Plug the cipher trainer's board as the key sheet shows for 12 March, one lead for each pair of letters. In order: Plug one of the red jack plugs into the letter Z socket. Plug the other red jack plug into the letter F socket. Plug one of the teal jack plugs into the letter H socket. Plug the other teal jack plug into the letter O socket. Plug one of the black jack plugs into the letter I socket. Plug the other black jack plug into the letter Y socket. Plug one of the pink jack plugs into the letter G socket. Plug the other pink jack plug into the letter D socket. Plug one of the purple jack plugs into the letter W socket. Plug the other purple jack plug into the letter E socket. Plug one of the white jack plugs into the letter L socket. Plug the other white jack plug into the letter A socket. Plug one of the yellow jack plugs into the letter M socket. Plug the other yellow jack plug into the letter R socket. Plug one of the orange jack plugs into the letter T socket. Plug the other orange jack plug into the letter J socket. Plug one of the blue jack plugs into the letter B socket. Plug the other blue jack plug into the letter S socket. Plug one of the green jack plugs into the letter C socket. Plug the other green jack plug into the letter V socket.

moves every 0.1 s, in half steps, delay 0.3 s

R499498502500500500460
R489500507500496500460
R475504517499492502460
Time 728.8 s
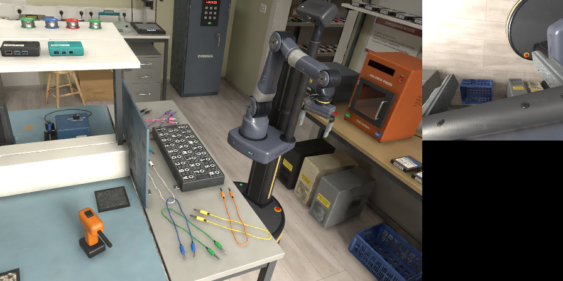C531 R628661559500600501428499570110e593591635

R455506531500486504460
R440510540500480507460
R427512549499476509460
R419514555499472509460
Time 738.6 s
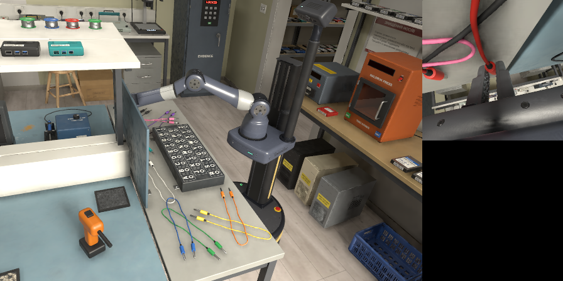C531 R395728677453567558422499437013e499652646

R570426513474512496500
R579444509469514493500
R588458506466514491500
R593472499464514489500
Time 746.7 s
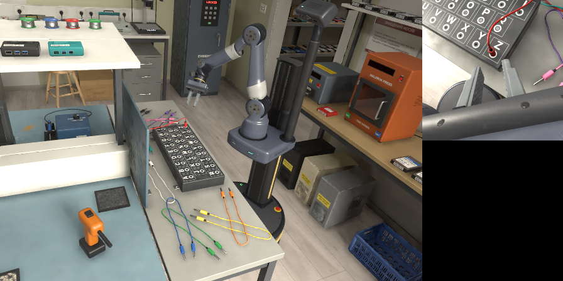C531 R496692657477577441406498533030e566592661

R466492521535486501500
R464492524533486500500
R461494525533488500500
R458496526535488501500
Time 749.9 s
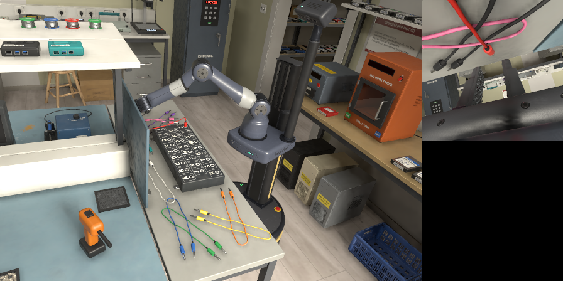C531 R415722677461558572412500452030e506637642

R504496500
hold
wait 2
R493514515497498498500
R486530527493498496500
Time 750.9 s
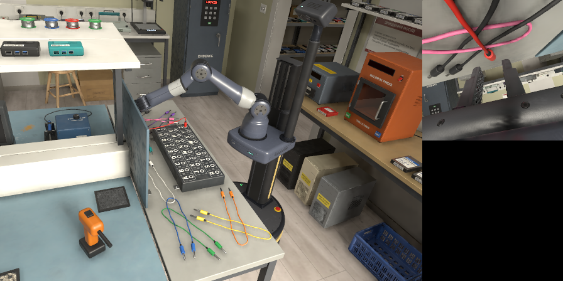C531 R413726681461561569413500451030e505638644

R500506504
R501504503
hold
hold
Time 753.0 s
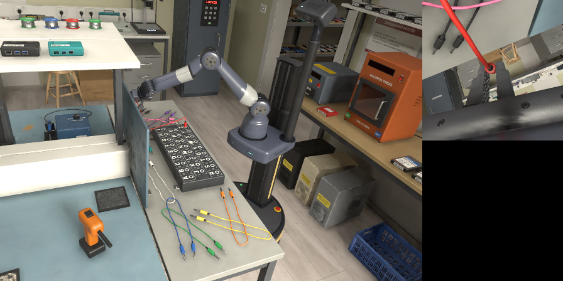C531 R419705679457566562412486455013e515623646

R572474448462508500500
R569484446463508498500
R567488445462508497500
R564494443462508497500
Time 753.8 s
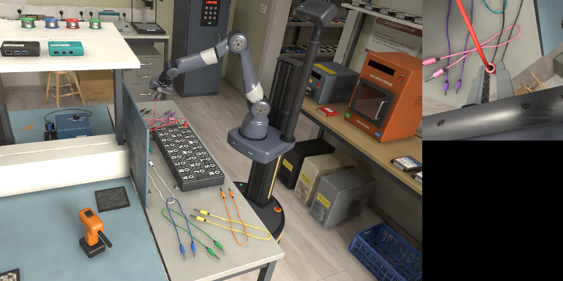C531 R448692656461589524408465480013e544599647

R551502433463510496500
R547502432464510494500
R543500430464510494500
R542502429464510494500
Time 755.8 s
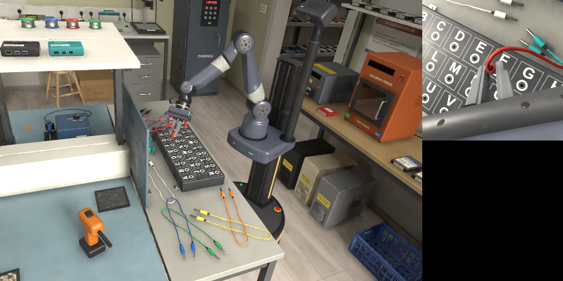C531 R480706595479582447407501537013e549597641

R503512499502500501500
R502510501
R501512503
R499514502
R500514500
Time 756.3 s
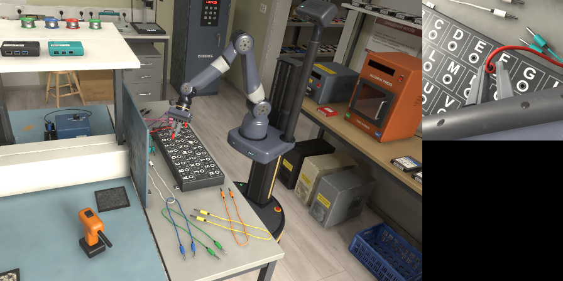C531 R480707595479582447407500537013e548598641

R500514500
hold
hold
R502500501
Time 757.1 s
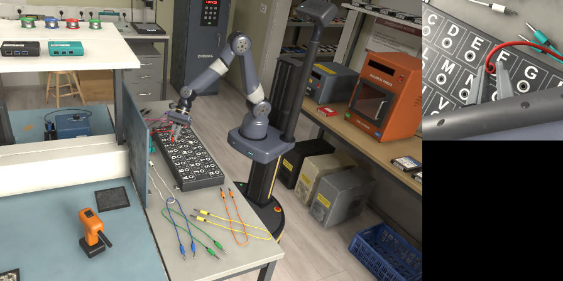C531 R480712595479582448407499537013e545599640

R500522500
R500522500
R500524500
R500528500
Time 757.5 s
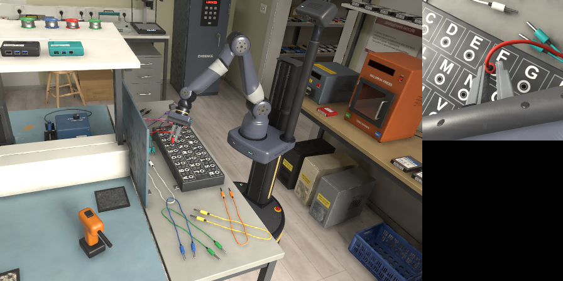C531 R480714595479582447407499537013e544600640

R500522500
R500516500
hold
hold
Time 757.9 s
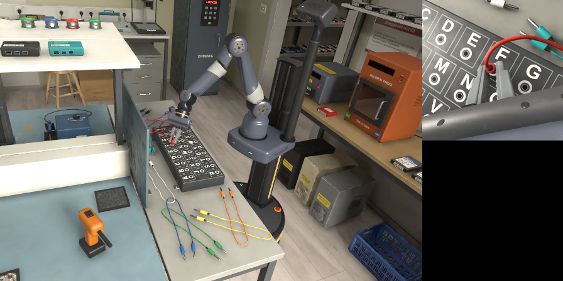C531 R480717595479582447407499537013e542601639

R500508500
R500502500
R500496500
R502494501
hold
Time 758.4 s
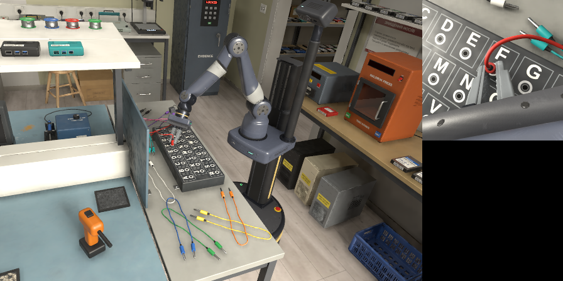C531 R480717595479582447407499537013e542601639

hold
R501494503500500500514
hold
hold
R502498501
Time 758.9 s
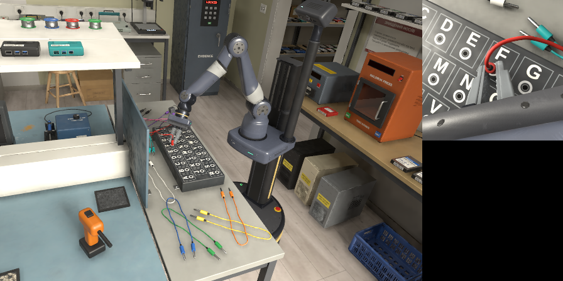C531 R480717595479583448407499537013e542601639

R503492507
R507480519
R513462532
R518444539
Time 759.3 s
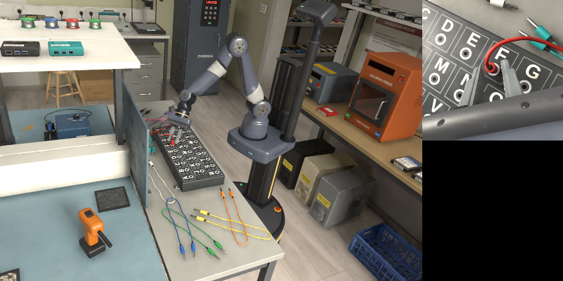C531 R480716595479583448407499537027e542601639

R518428547500500500503
R519414549
R510420537498506496505
R493438515494518491500
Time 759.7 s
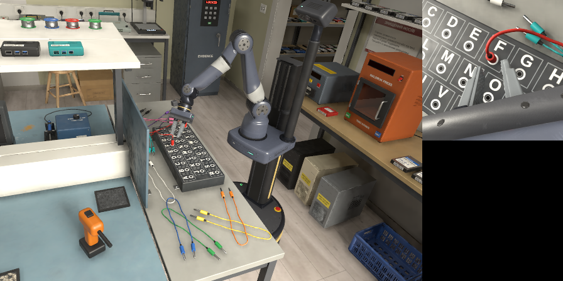C531 R482708601479583448407499537027e550597643

R479460496490526486500
R475476491490530482500
R476488492490530478500
R476492492490528478500
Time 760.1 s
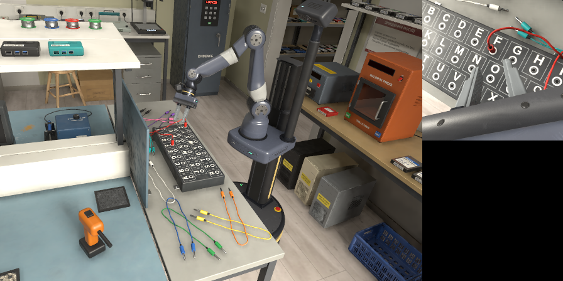C531 R484692608478582447410503543032e563592648

R476494492490528478500
R478494493490530478500
R480494495490530478500
R480496495490528478500
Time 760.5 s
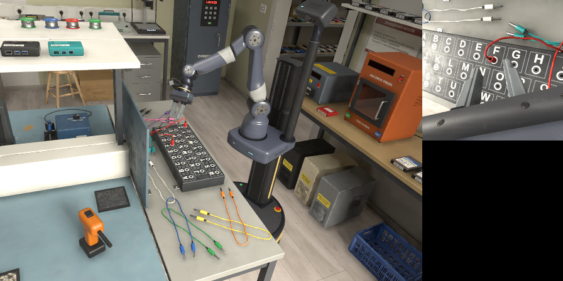C531 R478688607478581446423520561032e560593647

R478498493493528477500
R480498495493528477500
R482498496493528477500
R482496496491530476500
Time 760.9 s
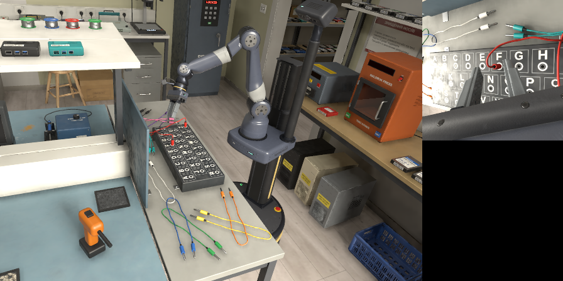C531 R474688605480581445442536573032e556594647

R482498496493530477500
R480498495493528477500
R483498494493528477500
R482498496493528477500
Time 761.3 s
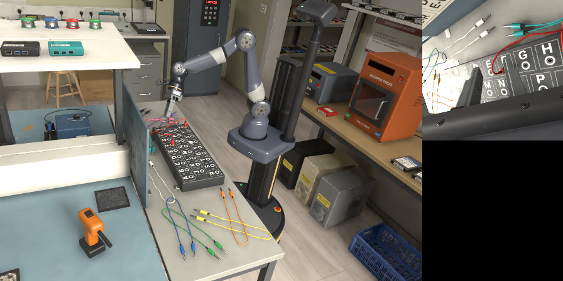C531 R469687604483581444467549581032e551596646

R483498497496528476500
R483498497496528476500
R483498497495530478500
R485500498496530476500
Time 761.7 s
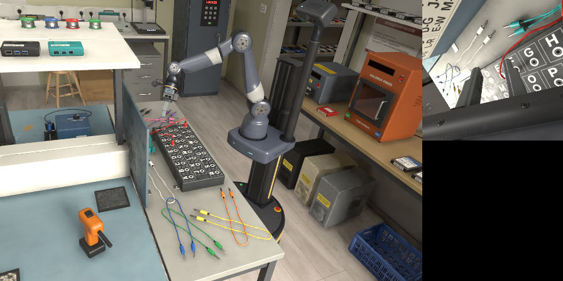C531 R465687603485581444495556583032e547598646

R485500498496528476500
R485500498496528476500
R485502498496530476500
R485502498496530476500
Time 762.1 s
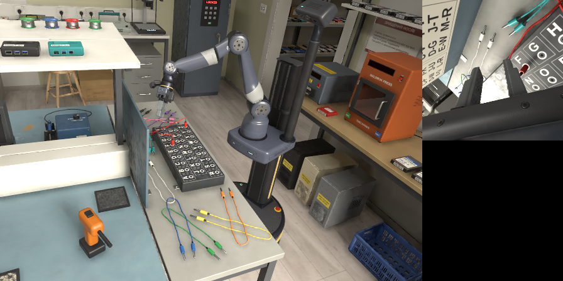C531 R461687602487582444523557579032e543600645

R488506497497528475500
R488508497497528475500
R488512497499528476500
R488516500499528476500
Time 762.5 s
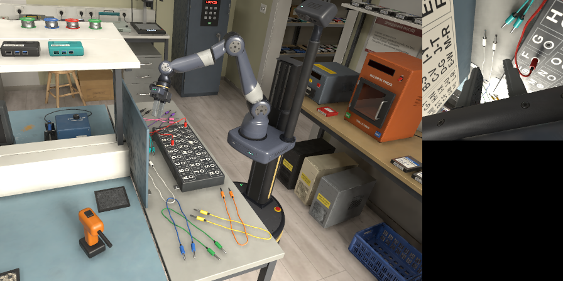C531 R458687602490582444549553569032e539602644

R488522500500528474500
R488528500501528472500
R489534498501526472500
R489540498502526473500
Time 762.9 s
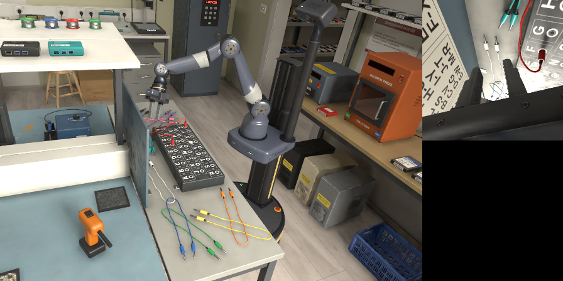C531 R455690601494583444569544557032e534605644

R491554499502524473500
R494570499504522472500
R494580501504518472500
R496580500504512479500
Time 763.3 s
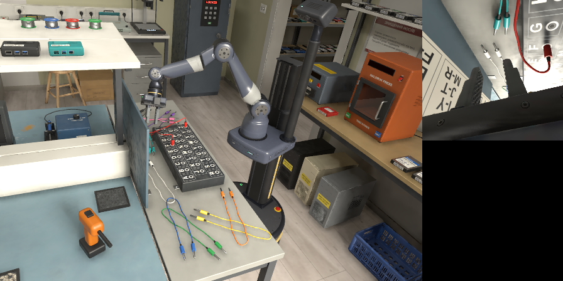C531 R452698601501584446589525539032e527611643

R499570502502508485500
R502552501502504489500
R502530501
hold
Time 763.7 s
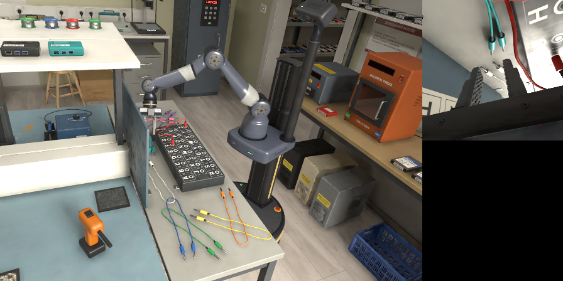C531 R450714601510584447596505527032e517621641

R502500501500500500500
hold
hold
R503498483496506500486
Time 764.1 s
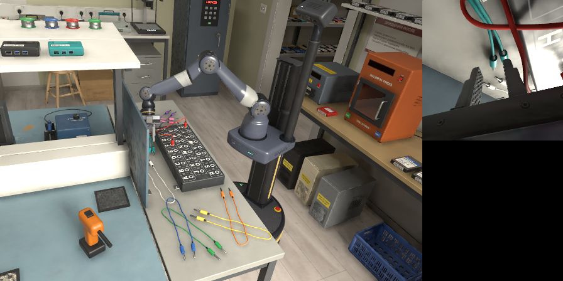C531 R450722601513584447597500525032e513626641

R507498466494512499500
R508500458491516499500
R508504453491518499500
R509514447489520498500
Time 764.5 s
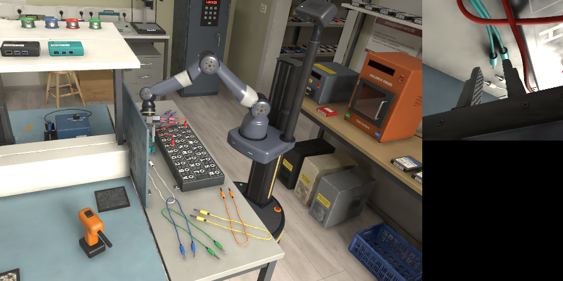C531 R451722598512583445598500522026e513626640

R509522444487520499500
R505528461491514499500
R503530483496506500500
R502524497
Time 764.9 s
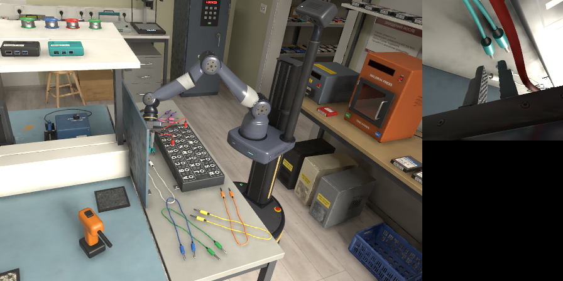C531 R452725588505579438600500508018e514625637

R503514499
R502506501
hold
hold
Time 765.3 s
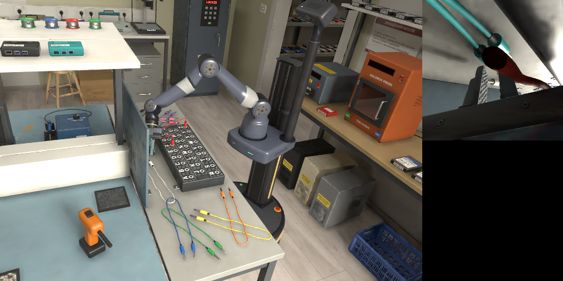C531 R452730584502577436600500504018e513628634

R502498501500500500482
hold
hold
hold
R500498500
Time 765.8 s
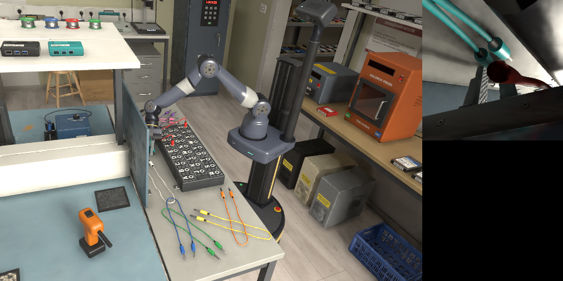C531 R452731584502577436600500504013e512629634

R494498499
R488500497
R479500496
R474498496
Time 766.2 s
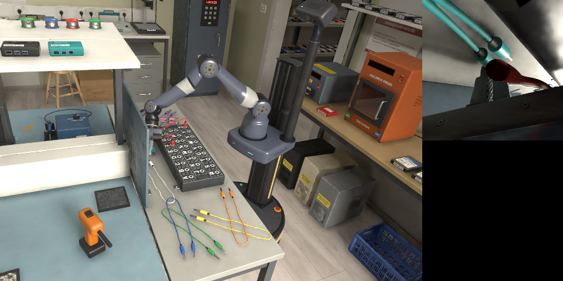C531 R452731584503577436600500504005e512629634

R475498494
R480498495500502500511
hold
R498498499
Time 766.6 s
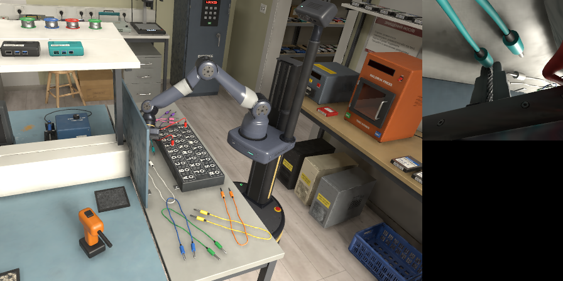C531 R448731583503577436600500504005e510632634

hold
R502496501
R502484501
R502468504499498502507
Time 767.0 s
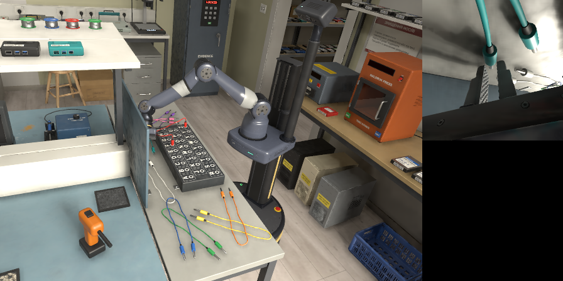C531 R445731582502577436600500503016e509633634

R508462514499486502500
R514464527500476500500
R517470544500470500500
R522474559500468500500
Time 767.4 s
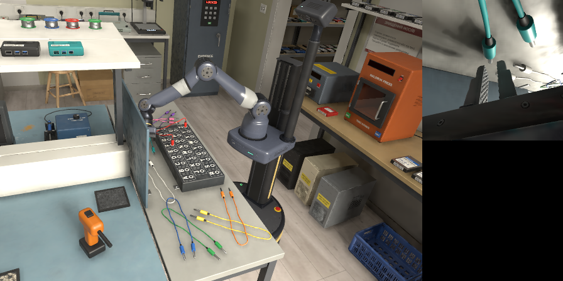C531 R445728582502577436600500504020e510632634

R525484565500470500500
R525494562500470500500
R520504550501470498500
R516510536501472498500
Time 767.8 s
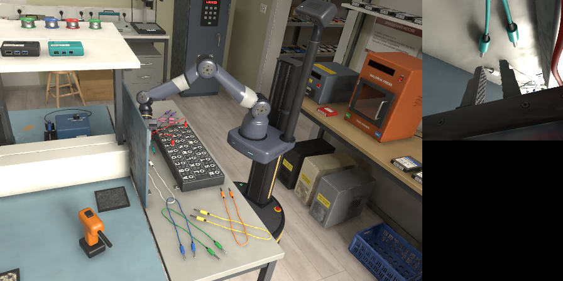C531 R448722589513577437598500521023e510630639

R510508518500482500500
hold
hold
hold
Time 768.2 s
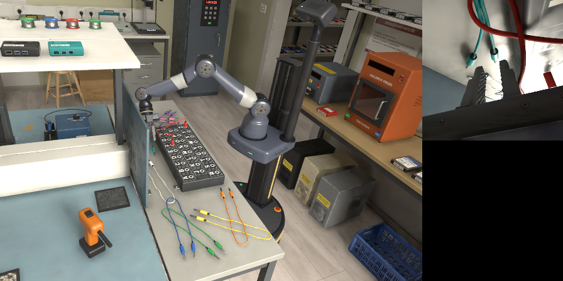C531 R453721601527576442591500542023e508632643

hold
R508510486500498500500
R515522472500496500500
R516530470498496499500
R514530478498496499500
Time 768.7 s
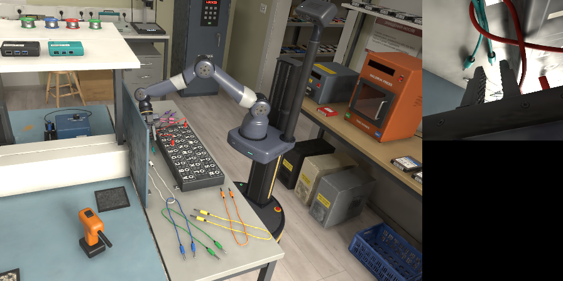C531 R453722602530576443588500547023e508633643

R510524487
R507516493
R504508498
R503504499
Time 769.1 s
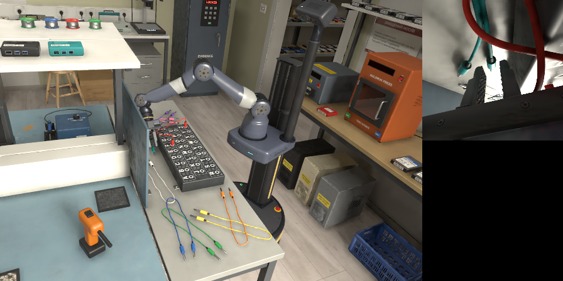C531 R456728597533576444587500550023e507636639

hold
hold
R502498501500500500477
hold
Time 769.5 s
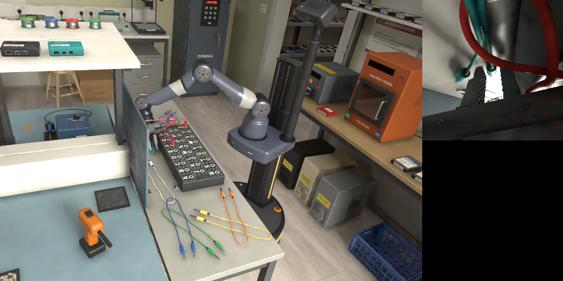C531 R457731596533576444587500550023e506637639

hold
hold
R500496500
R493482496
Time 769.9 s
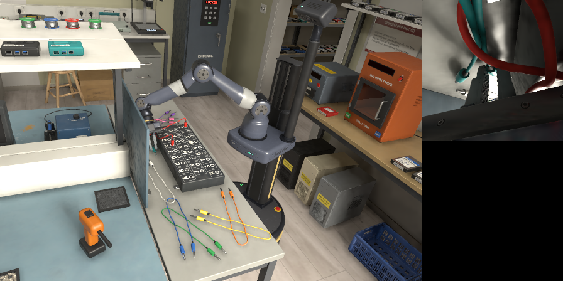C531 R457731596533576444587500550013e506637639

R487466494
R487442494500500504500
R490422496500500507500
R498406499503500514500
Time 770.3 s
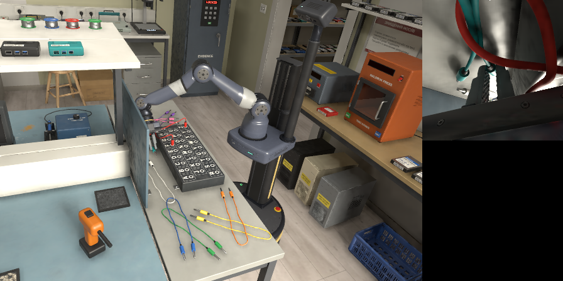C531 R456729595533576444587500550013e506637638

R505398503507500519500
R509396508512500522500
R509402512518502523500
R509416515525502525500
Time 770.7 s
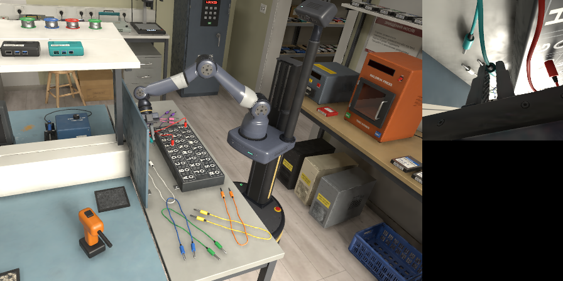C531 R454714595528578444587504550013e512628639

R513436517528502522500
R513452517531504522500
R513464517531504522500
R512476519531504522500
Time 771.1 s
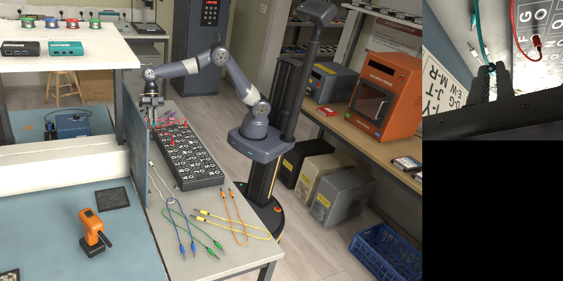C531 R455693597514589456586512550013e526613638

R513484520531504522500
R513490520531502522500
R513496520531500522500
R514498523531500522500
